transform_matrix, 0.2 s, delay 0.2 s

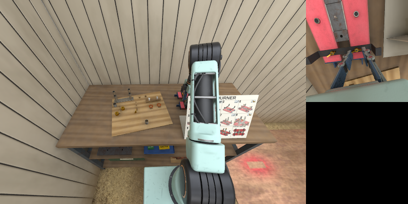R 599 -152 61, 0 1 -100, -99 -10 0, 35. Base. Head -2 48. Camera -2 133 728, 66 -2 -75, -3 -100 0
matrix: 0.101 -0.995 -0.001 0.599 -0.995 -0.101 0.006 -0.152 -0.006 0.000 -1.000 0.061; gripper: 0.035
base: 0.000 0.000 0.000
head: -0.033 0.845

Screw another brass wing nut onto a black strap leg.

matrix: -0.706 -0.708 0.005 0.603 -0.708 0.706 0.005 -0.154 -0.007 0.001 -1.000 0.059; gripper: 0.000
